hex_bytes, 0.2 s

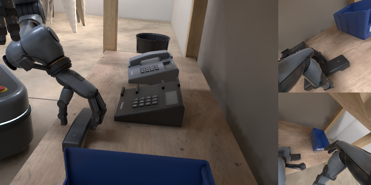R -254 101 454, 0 100 0, 66 0 -75, 96, tips 17 -13 122, 29 106 124, 6 107 125, -18 107 121. L -129 347 534, -2 99 -17, -100 0 8, 62, tips 17 -6 124, 27 -84 125, 6 -84 125, -16 -84 121. Camera 384, 3 43 90, 100 -7 0

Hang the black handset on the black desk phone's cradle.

8008008008008008000008008008008008008008008008008008008007F97FD83E8008008006D28007F18007FD822800800822800803823800
